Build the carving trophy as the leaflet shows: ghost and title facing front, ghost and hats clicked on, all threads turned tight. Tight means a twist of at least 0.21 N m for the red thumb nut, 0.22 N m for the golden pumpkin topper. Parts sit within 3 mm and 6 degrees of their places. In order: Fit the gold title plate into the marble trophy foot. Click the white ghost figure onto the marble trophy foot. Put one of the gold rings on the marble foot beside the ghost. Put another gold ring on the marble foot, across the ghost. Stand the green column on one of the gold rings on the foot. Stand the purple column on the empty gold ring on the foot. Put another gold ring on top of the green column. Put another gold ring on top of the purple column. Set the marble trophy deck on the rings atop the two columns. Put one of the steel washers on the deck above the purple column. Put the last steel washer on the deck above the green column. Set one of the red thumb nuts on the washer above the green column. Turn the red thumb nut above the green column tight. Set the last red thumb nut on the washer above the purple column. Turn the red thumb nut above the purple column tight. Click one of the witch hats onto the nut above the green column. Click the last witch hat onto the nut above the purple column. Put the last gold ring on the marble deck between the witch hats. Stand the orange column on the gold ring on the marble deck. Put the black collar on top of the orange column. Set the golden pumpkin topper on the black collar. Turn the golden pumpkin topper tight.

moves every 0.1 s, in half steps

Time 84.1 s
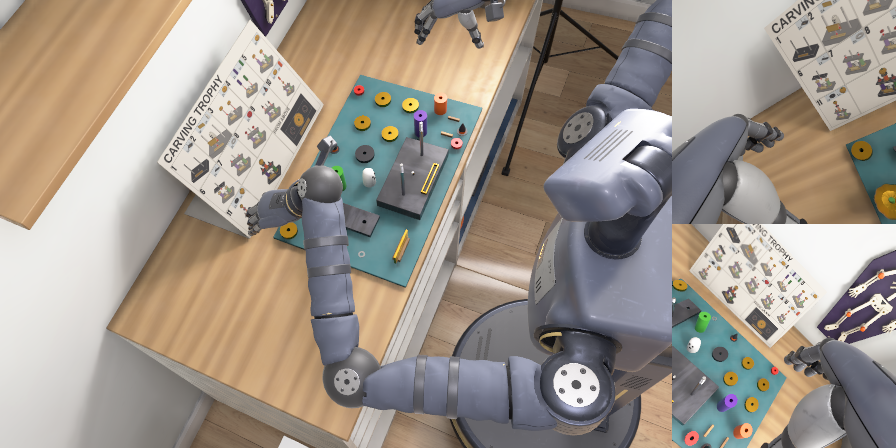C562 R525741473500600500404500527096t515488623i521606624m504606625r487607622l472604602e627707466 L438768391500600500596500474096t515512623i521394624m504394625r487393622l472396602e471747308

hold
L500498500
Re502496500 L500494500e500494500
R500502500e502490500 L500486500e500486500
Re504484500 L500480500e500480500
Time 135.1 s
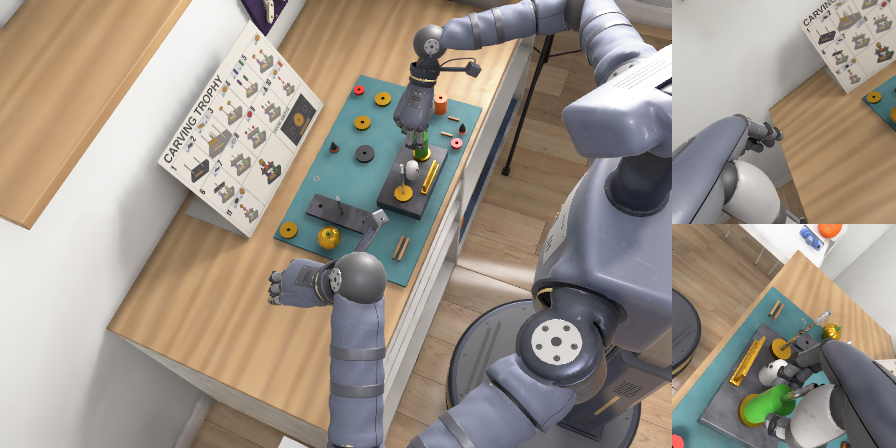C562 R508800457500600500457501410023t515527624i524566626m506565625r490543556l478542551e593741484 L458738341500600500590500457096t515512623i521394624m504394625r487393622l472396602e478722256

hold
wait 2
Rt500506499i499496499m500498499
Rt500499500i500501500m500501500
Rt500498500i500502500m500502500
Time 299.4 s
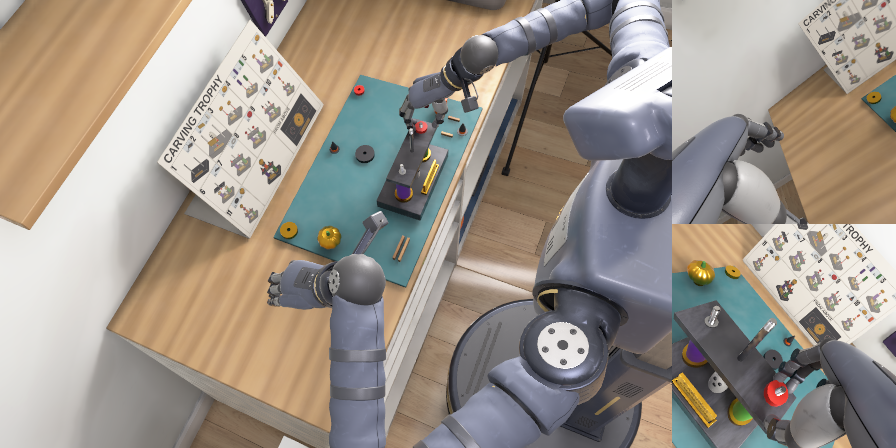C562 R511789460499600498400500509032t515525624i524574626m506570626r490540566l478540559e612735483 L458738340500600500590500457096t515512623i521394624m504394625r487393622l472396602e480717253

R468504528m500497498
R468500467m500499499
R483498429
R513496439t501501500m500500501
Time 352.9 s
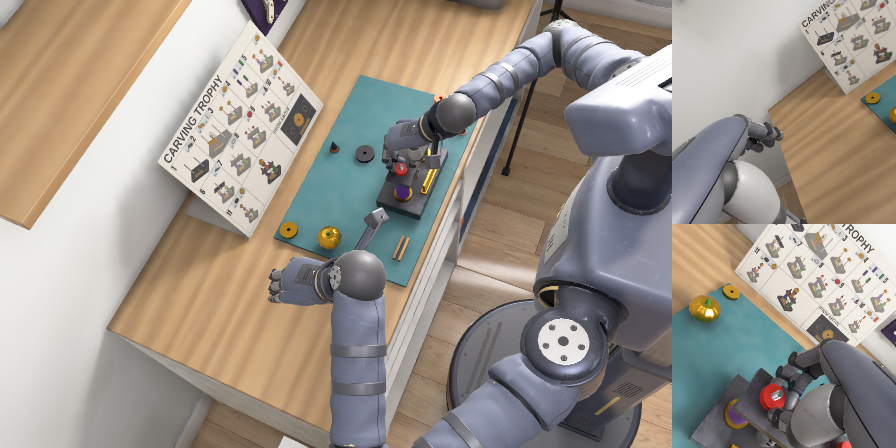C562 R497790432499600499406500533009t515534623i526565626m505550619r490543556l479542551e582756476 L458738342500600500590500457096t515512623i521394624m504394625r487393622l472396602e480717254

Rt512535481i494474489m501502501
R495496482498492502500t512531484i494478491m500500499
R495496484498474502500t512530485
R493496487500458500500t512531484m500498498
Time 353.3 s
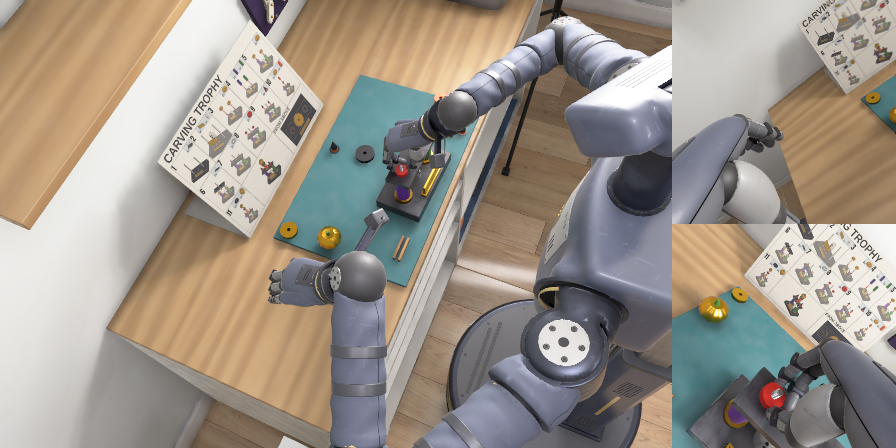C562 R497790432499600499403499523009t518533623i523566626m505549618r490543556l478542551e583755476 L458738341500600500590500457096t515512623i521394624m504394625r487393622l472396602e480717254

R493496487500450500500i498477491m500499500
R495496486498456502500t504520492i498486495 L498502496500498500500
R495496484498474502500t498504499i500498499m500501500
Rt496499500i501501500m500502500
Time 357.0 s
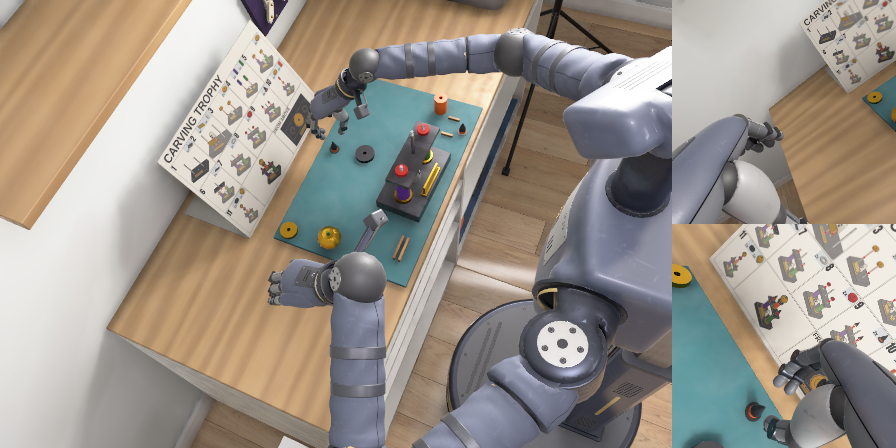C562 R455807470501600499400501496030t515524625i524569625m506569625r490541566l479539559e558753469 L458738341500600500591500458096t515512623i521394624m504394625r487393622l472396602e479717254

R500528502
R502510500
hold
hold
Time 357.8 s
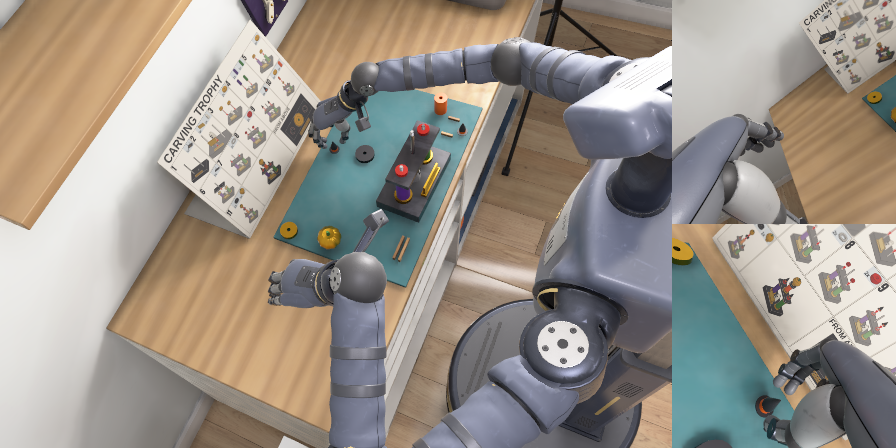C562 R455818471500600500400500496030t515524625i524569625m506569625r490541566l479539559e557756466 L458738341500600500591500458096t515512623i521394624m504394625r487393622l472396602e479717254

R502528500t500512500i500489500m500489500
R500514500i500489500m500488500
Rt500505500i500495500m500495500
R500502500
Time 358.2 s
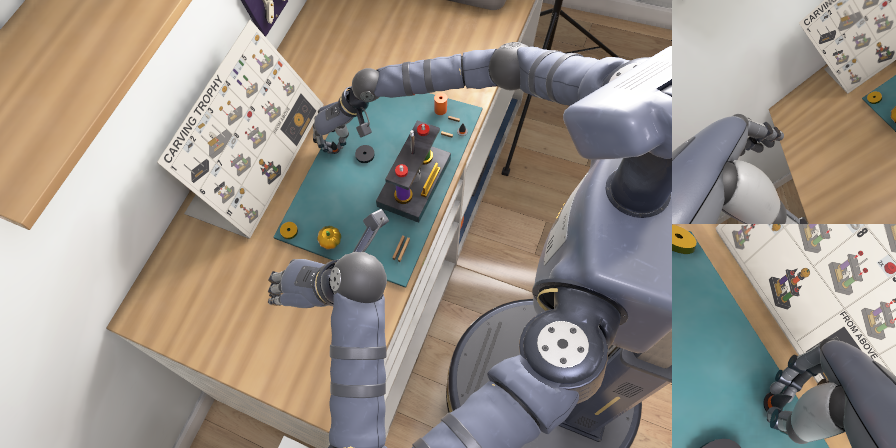C562 R455822471500600500400500496011t515533625i524560625m507559625r490541566l479539559e556757465 L458738341500600500591500458096t515512623i521394624m504394625r487393622l472396602e479717254

Rt500506498i499499499m500499499l500500499
R500502500t501510496i499496498m499496498r500500497l500500498
R500502500t501511496i499495498m499495498l500500497
Ri499495499r500500497
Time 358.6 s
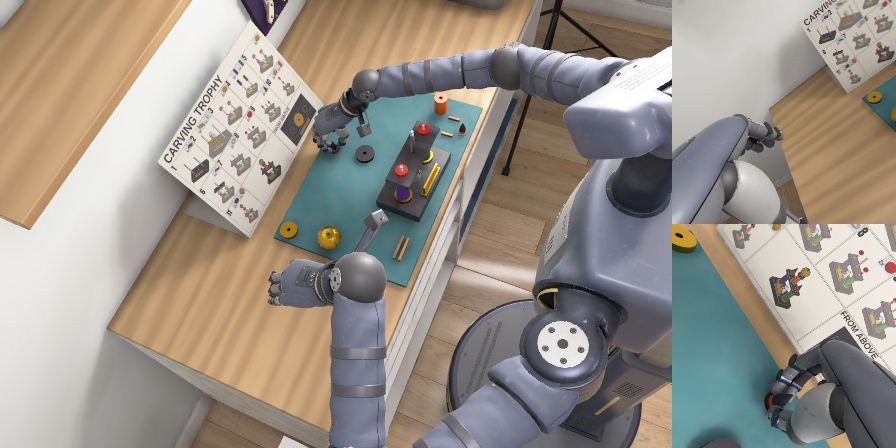C562 R455822471500600500400500496009t515535624i524560625m506559625r490541563l479539558e556757465 L458738341500600500591500458096t515512623i521394624m504394625r487393622l472396602e479717254

Ri499495499r500500497l501500497
hold
R500496500r500500497l500501498
R502476500500498500500r500500497l500500498
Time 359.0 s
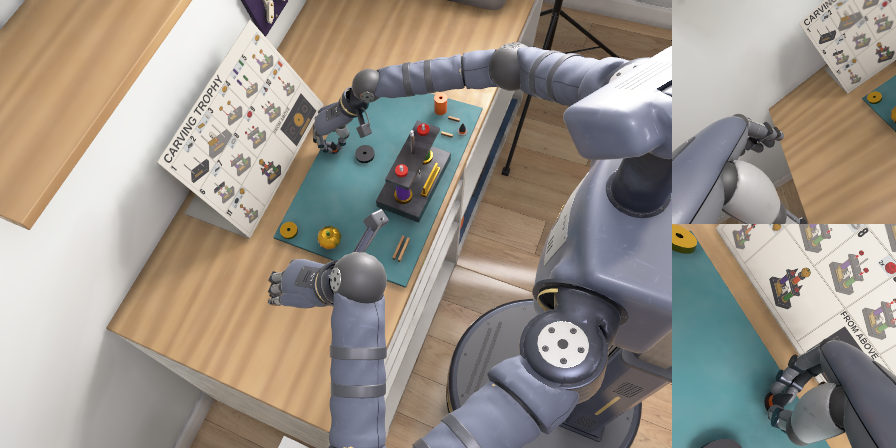C562 R455822471500600500400500496009t515536624i523560625m506559625r490540560l479539555e556757465 L458738341500600500591500458096t515512623i521394624m504394625r487393622l472396602e479717254

R506448500500494500500
R520422496500484500500i499494498r500501497l500501498
R537410489500476500500
R553412484500474500500
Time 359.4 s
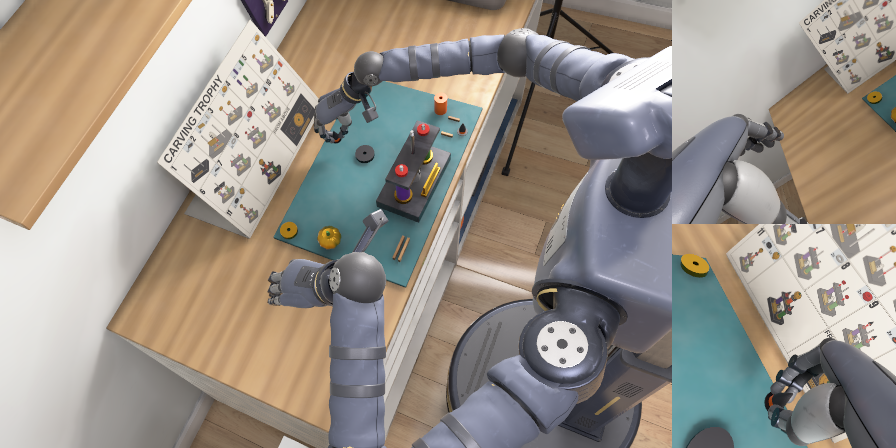C562 R459808470500600501401500486009t515536624i523560625m506559625r490541557l479541552e562752471 L458738341500600500591500458096t515512623i521394624m504394625r487393622l472396602e479717254

R566418481498472500500
R578426478498472500500t500509497r499501499l500501499
R584434476498472498500
R588442475500472498500e570464531
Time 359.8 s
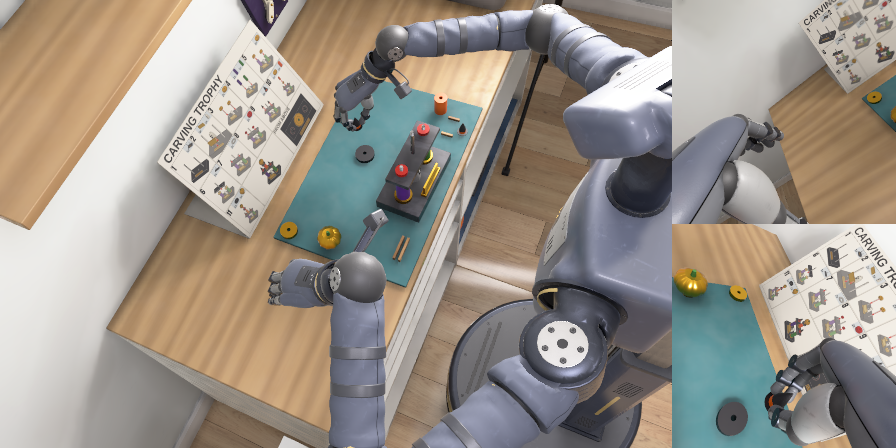C562 R475791465500600501406500467009t515536624i523560625m506559625r490542556l478542551e576746479 L458738341500600500591500458096t515512623i521394624m504394625r487393622l472396602e479717254

R590446473498470498500
R592452473498470500500
R594458471498472500500
R596466471498472498500
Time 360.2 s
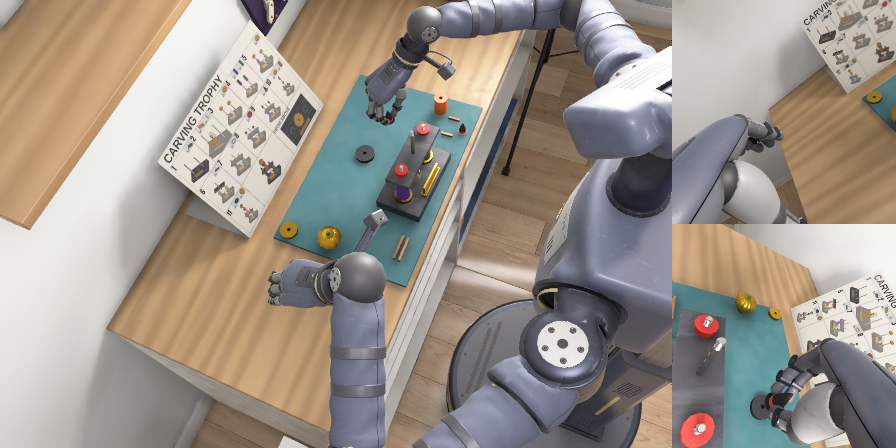C562 R494781460499600501415500448009t515536624i523560625m506559625r490542556l478542551e592739484 L458738341500600500591500458096t515512623i521394624m504394625r487393622l472396602e479717254

R590476473498472498500
R570494479498476498500
R545506487498484498500
R520508496498490498500
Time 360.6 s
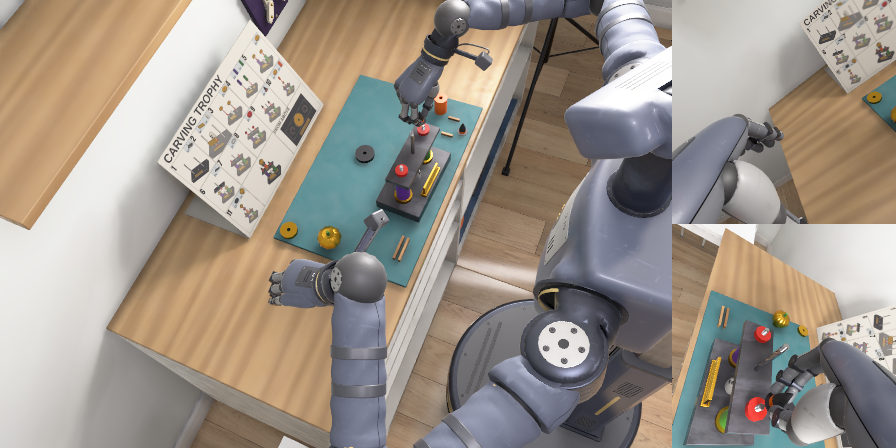C562 R509778455500600500425500434009t515536624i523560625m506559625r490542556l478542551e603734485 L458738341500600500591500458096t515512623i521394624m504394625r487393622l472396602e480717254

R506504498500496500500
hold
hold
R502508500494500502500
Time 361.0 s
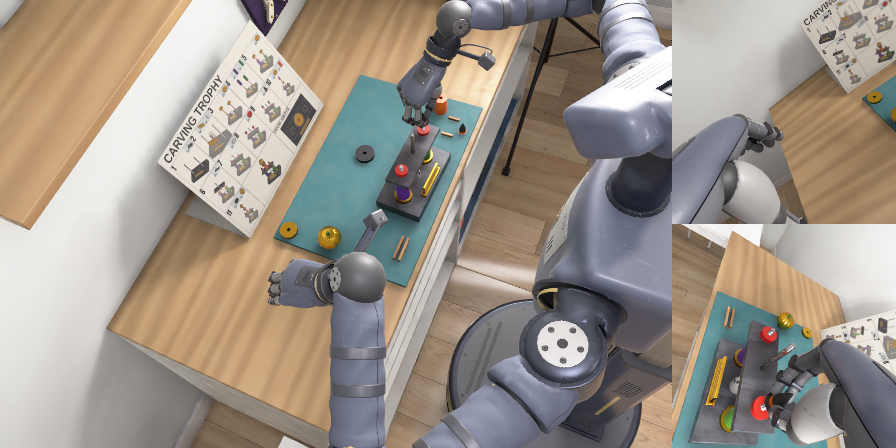C562 R510779455500600500426500433009t515536624i523560625m506559625r490542556l478542551e604733485 L458738341500600500591500458096t515512623i521394624m504394625r487393622l472396602e480717254

R502518502490500503500
R502522504492500501500
R500520502
R500520500
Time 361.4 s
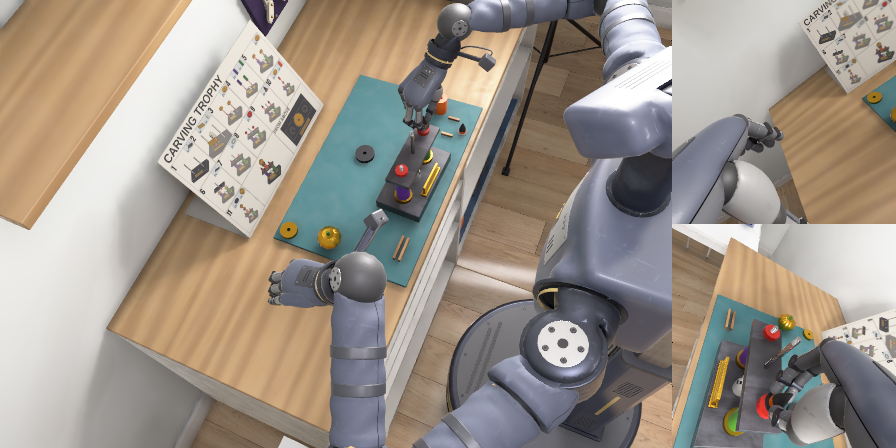C562 R510783455499600495426496433009t515536624i523560625m506559625r490542556l478542551e605734485 L458738341500600500591500458096t515512623i521394624m504394625r487393622l472396602e480717254

R500520498
R500514498
R502510500500500500500
hold
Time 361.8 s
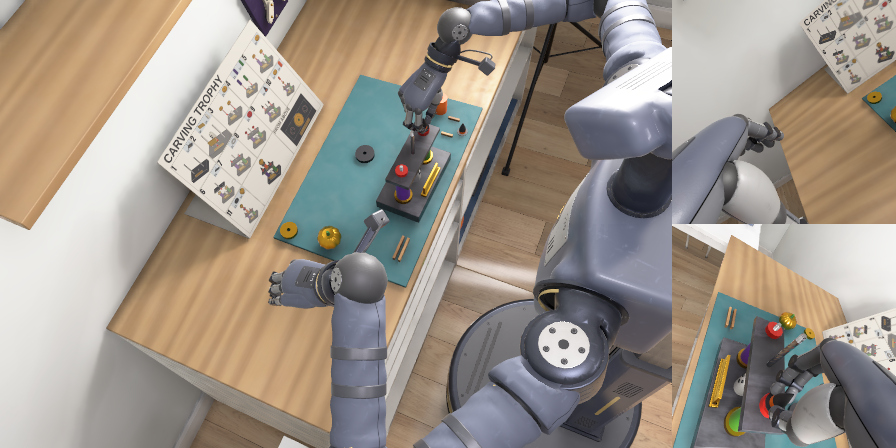C562 R510785455498600495426495433009t514535623i523559625m506559624r490542556l478542551e605735484 L458738341500600500591500458096t515512623i521394624m504394625r487393622l472396602e480717254

hold
R500500500
R500494500
hold
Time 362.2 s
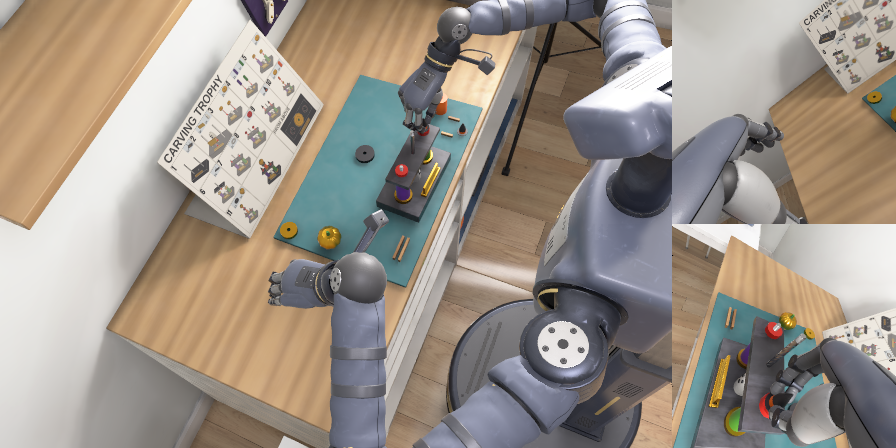C562 R510784455498600495426496433009t514535623i523559625m506559625r490542556l478542551e605735484 L458738341500600500591500458096t515512623i521394624m504394625r487393622l472396602e480717254

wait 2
Rt501506499i499496499r500501500
R500500500t500502500i500499500m500499500
Rt500499500i500501500m500501500r500499500
Rt500498500i500502500m500502500r500499500
Rt500497500i500504500m500504500
Rt500496500i500504500m500505500
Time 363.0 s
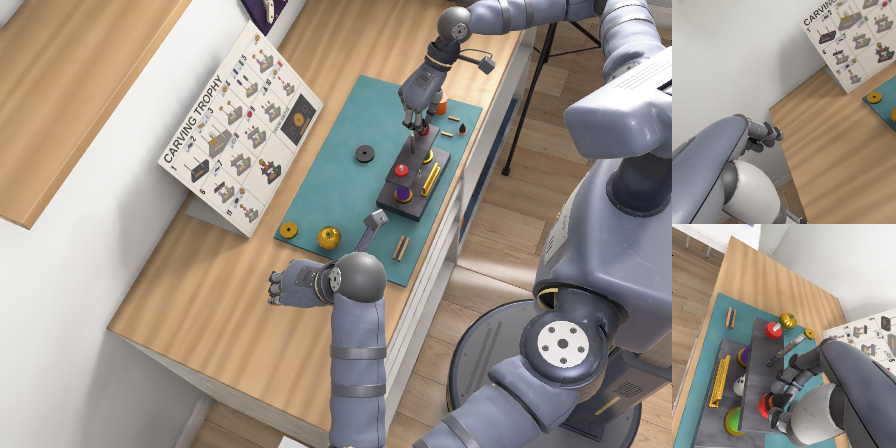C562 R510784455498600495426496433014t514533624i523562625m506561625r490542556l478542551e605735484 L458738341500600500591500458096t515512623i521394624m504394625r487393622l472396602e479717254

Rt500494500i500506500m500506500r500500503l500498504
Rt501498500i500501500m500501500r500499504l500499503
R502478500500498500500t501495500i500504500m501504500r500499508l501498506
R504448502500494500500l500500503
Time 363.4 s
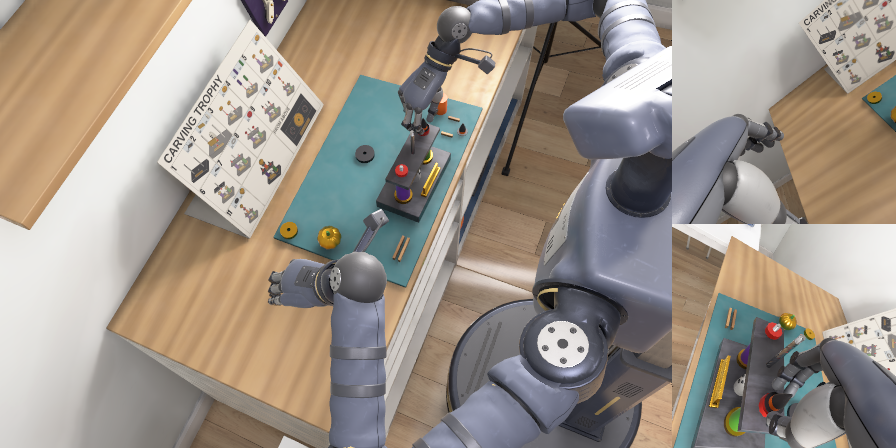C562 R510783455498600495426496433022t515528624i523566625m506566625r490541561l478540555e605735485 L458738341500600500591500458096t515512623i521394624m504394625r487393622l472396602e479717254

R517428513502486500500t500496500l500500503
R536424529502476500500r500500502l500500502
R555460546502470498500i500501500
R568512559502466498500r500500501
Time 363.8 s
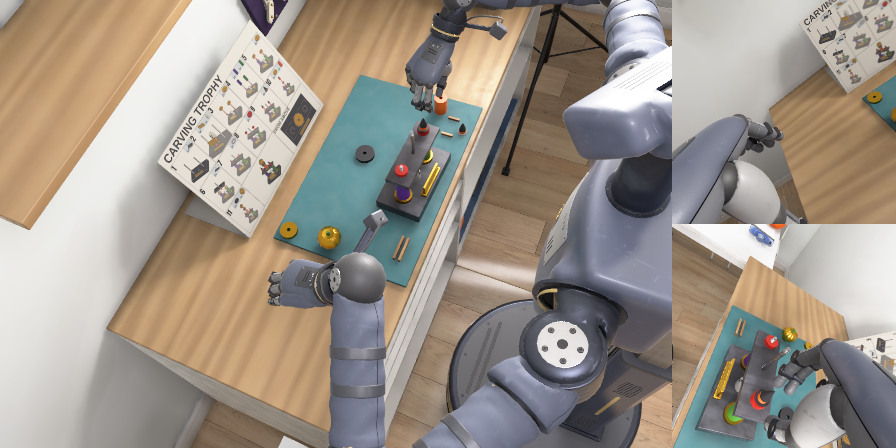C562 R517770461499600497438497422029t515525624i523569625m507569625r490540565l478540558e608729485 L458738341500600500591500458096t515512623i521394624m504394625r487393622l472396602e480717254

R568558559502466498500l501500501
R558582551502468500500
R547596540502468498500e506510496
R538600533502468498500e492522497
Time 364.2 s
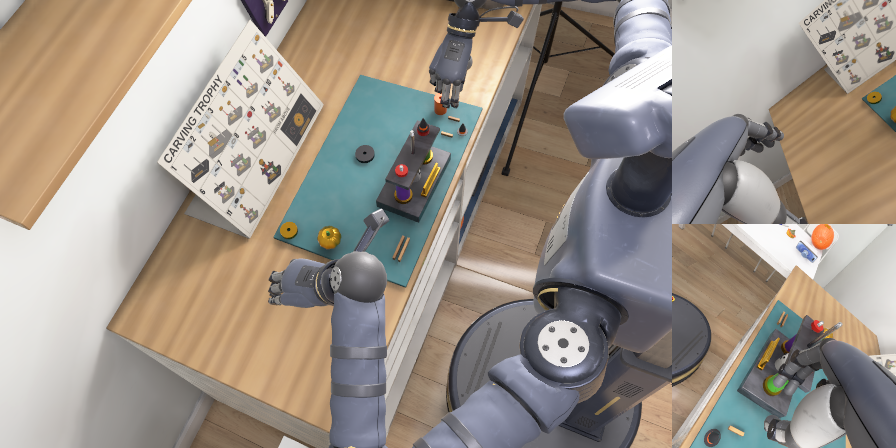C562 R530785472500600498458498409030t515525624i524569625m507569625r490540566l479540559e613728484 L458738341500600500591500458096t515512623i521394624m504394625r487393622l472396602e480717254

R528602526502468500500e482534497
R523604518504468500500e472544496
R513588511504472500500e474542494
R506562504502478500500e472534496
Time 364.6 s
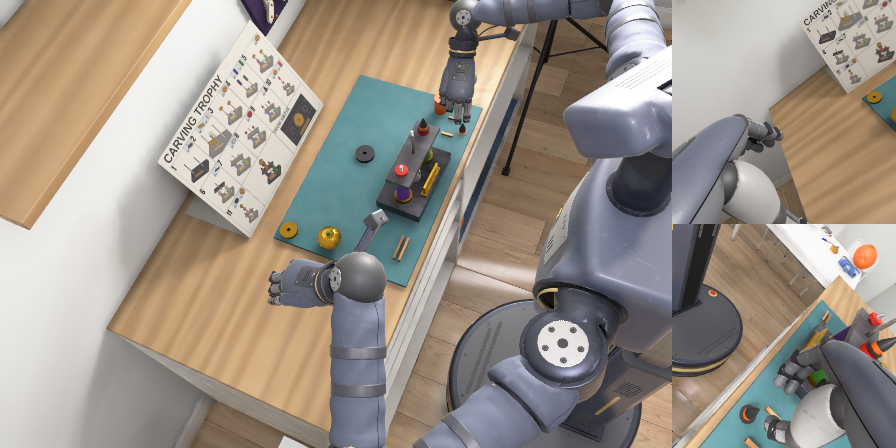C562 R535806476500600499480499402030t515525624i524569625m507569625r490540566l479540559e608736483 L458738341500600500591500458096t515512623i521394624m504394625r487393622l472396602e480717254

R502534500502486500500
R500512498
R500502500
hold
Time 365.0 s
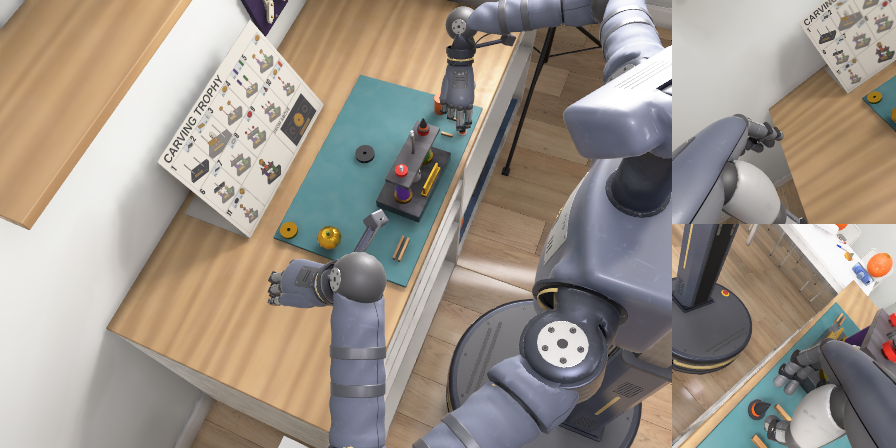C562 R535811476500600500486500401030t515525624i524569625m507569625r490540566l479540559e606739483 L458738341500600500591500458096t515512623i521394624m504394625r487393622l472396602e480717254

hold
R500514500
R500536500
R500548498
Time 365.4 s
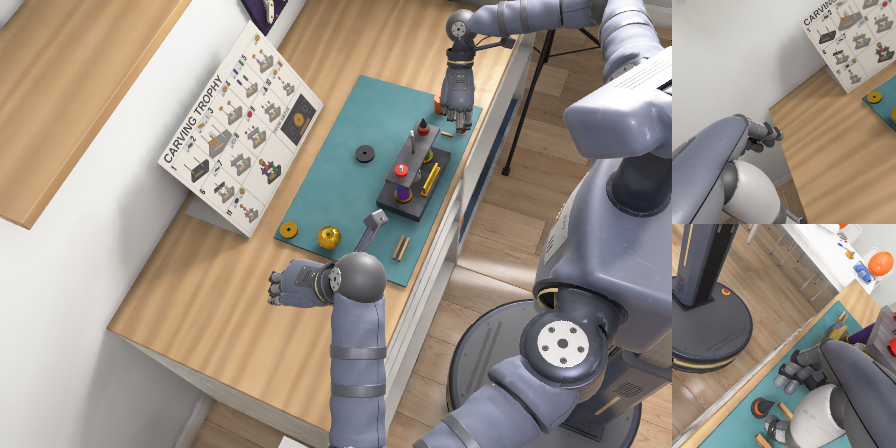C562 R535814476500600500486500401030t515525624i524569625m507569625r490540566l479540559e606740483 L458738341500600500591500458096t515512623i521394624m504394625r487393622l472396602e480717254

R500544500t500501500i500499500m500499500
R500530500t500509500i500491500m500490500
R500518500t500511500i500489500m500488500
R500508500t500506500i500494500m500495500
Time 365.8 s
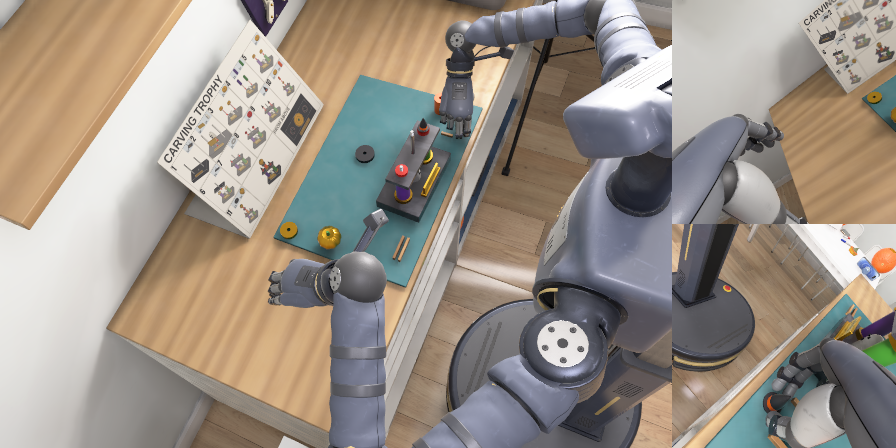C562 R535822476500600500486500401016t515531624i524563625m507561625r490540566l479540559e604744482 L458738341500600500591500458096t515512623i521394624m504394625r487393622l472396602e480717254

Rt501504499i500498499m500499499r500500499
R500502500t501508498i499497499m499497499r500500497l500500498
Rt501509498m499496499
R500502500i499496499m500496499r500500497l501500497
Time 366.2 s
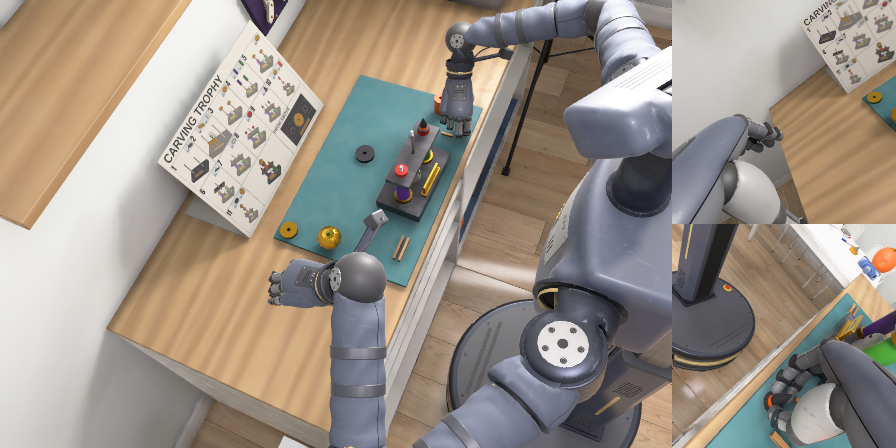C562 R535822476500600500486500401010t515535624i523561625m506559625r490540564l479540558e604744481 L458738341500600500591500458096t515512623i521394624m504394625r487393622l472396602e480717254

Rt501508497i499495498r500500497
Rm500497498l501501498
Rt501509497i499494498m500496498r500500497l500500498
Rl500500498
R500482498r500501497l500500498
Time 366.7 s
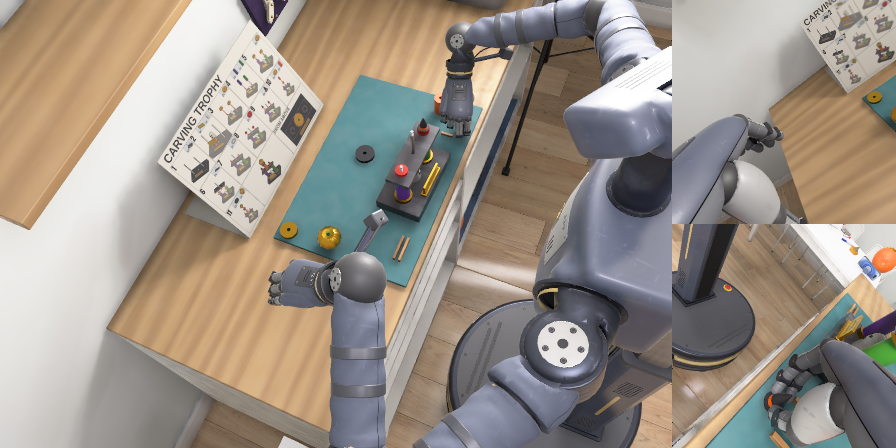C562 R535822476500600500486500401009t515535623i523560625m506558624r490540560l479540554e604744481 L458738341500600500591500458096t515512623i521394624m504394625r487393622l472396602e480717254

R500456496500504500500
R501430484500512500500t500509498r500501498l500501498
R501414464500518500500
R498410446500522500500r500501498l500501498
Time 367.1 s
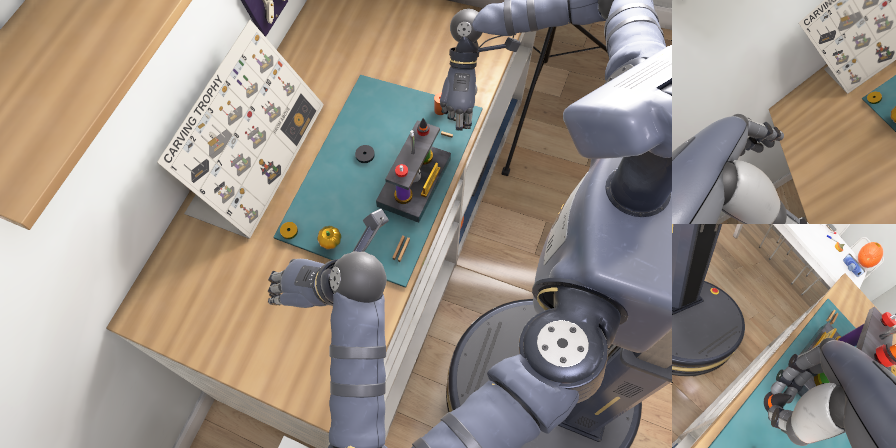C562 R535807471500600501476501403009t515535624i523560625m506559624r490541557l478541552e609737483 L458738341500600500591500458096t515512623i521394624m504394625r487393622l472396602e480717254

R493414433500524500500
R486424425498524500500
R478430422498524502500t501509497i500495499r499501499
R468436421498526500500
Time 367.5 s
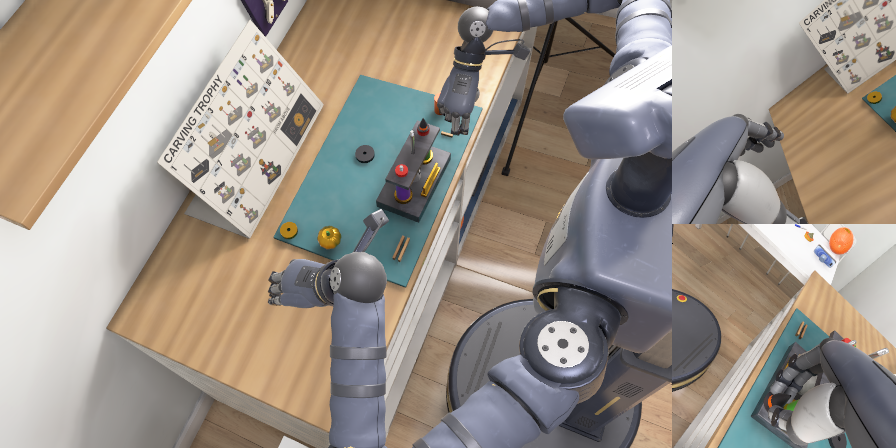C562 R531790455500600501459501409009t515535624i524560625m506559624r490542556l478541551e615729484 L458738341500600500591500458096t515512623i521394624m504394625r487393622l472396602e480717254

R458440423498526500500
R446444426498524500500e462520505
R437450429500524500500e443528506
R427458434500524500500
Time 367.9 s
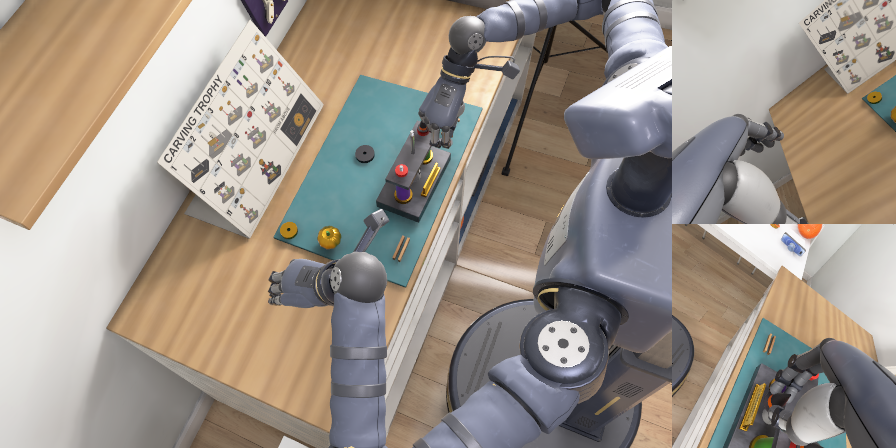C562 R519779439500600501444501417009t515536624i524560625m506559624r490542556l478542551e607732485 L458738341500600500591500458096t515512623i521394624m504394625r487393622l472396602e480717254

R416468441500524500500
R409480453498524500500
R408494465498526500500
R427508478500522502500
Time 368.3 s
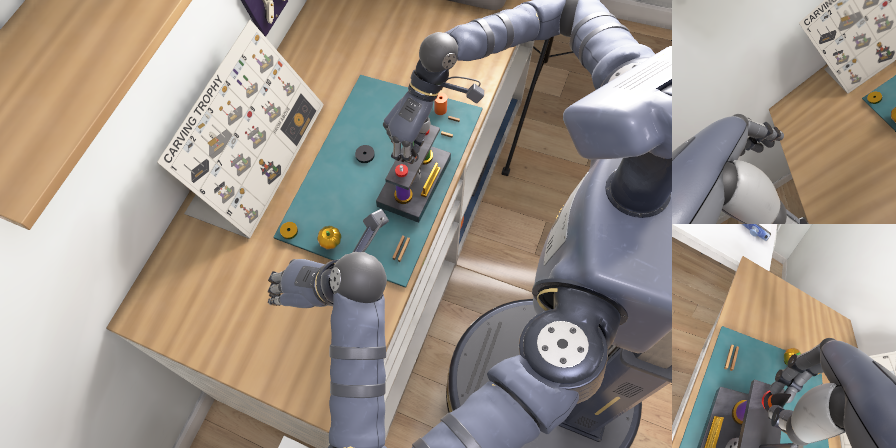C562 R500776430501600500430500429009t515536624i524560625m507559624r490542556l478542551e587742483 L458738341500600500591500458096t515512623i521394624m504394625r487393622l472396602e479717254

R455520489502516502500
R480520496500510502500
hold
hold
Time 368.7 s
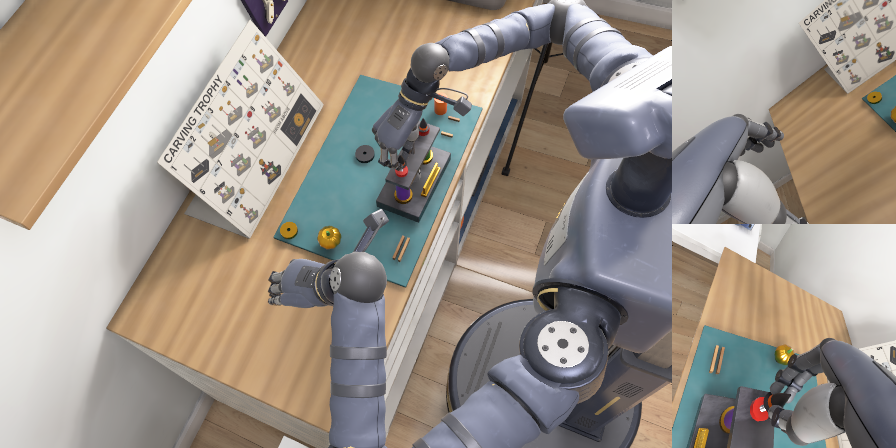C562 R496779429500600500426500433009t515536624i524560625m507559624r490542556l478542551e582745481 L458738341500600500591500458096t515512623i521394624m504394625r487393622l472396602e480717254

hold
R500510502498500494500
R498520504495500490500
R498520502495500492500
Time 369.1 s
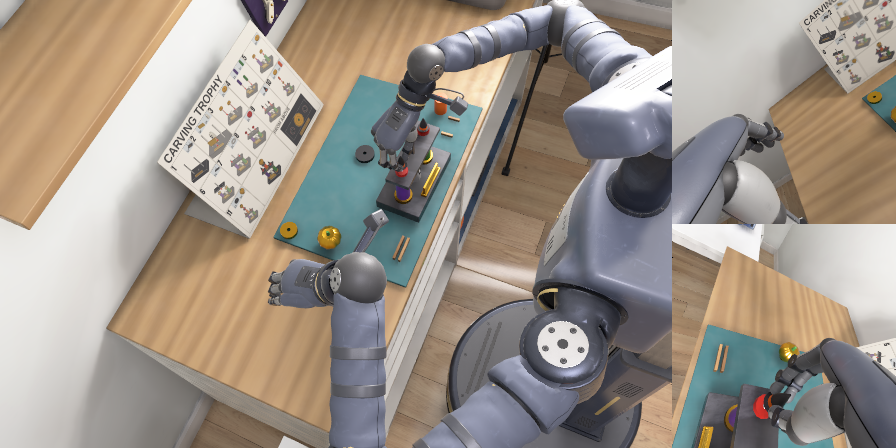C562 R496781430504600497426502433009t515536624i524560625m507559624r490542556l478542551e582745481 L458738341500600500591500458096t515512623i521394624m504394625r487393622l472396602e480717254

R500518500
R502520500
R502522500
R500514500
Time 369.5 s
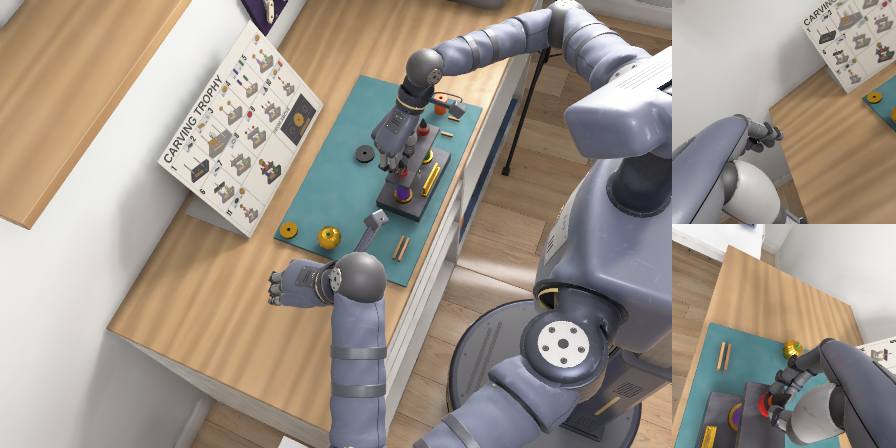C562 R496784430505600497426501433009t515535624i524560625m506558624r490542556l478542551e582747480 L458738341500600500591500458096t515512623i521394624m504394625r487393622l472396602e480717254

hold
hold
R500502500
R500496500
R500494500
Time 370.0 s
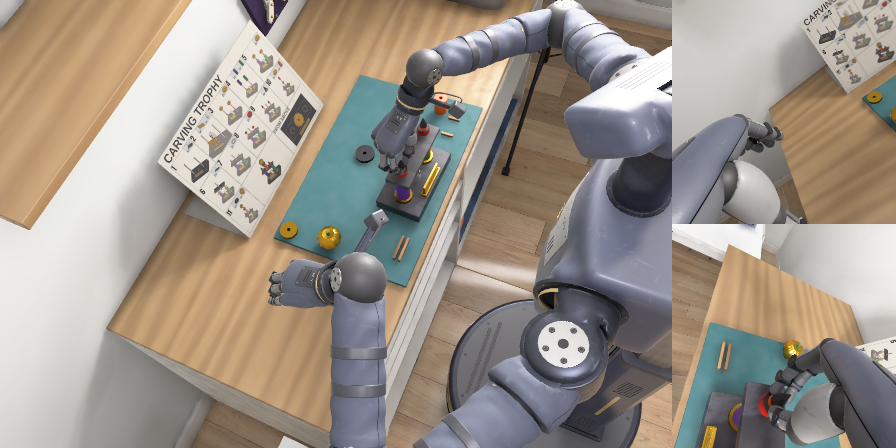C562 R496784430505600497426502433009t515535624i524560625m507558624r490542556l478542551e582747480 L458738341500600500591500458096t515512623i521394624m504394625r487393622l472396602e480717254

hold
Rt502510497i498494498r500501500
hold
R500498500t502507498i499495499m500497499
Rt500502500i500498500m500499500r500499500
R500500500t500499500i501501500m500501500
Rt500498500i500502500m500502500
Rt500497500i500504500m500504500 L500500500
